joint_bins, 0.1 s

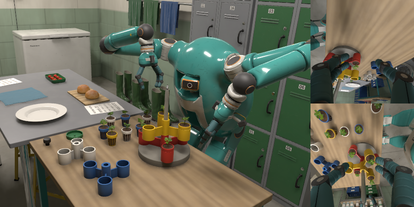R joints 107 50 -49 126 103 -96 -73, 350 -25 280, 2 21 -98, -99 10 1, 62, tips 0 -40 146, 12 38 147, -12 39 147. L joints 80 124 -69 124 -51 53 35, 379 365 201, 18 -40 -90, 91 42 0, 61, tips 0 40 146, 12 -39 147, -12 -39 147. Torso joints 409. Base. Camera 1118 1011 675, -57 -74 -35, -80 60 3

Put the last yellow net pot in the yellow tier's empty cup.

126 129 125 127 125 128 130 126 128 128 128 128 128 128 128 128 128 128 128 128 128 128 128 128 126 128 128 128 128 128 128 128 128 128 128 128 128 128
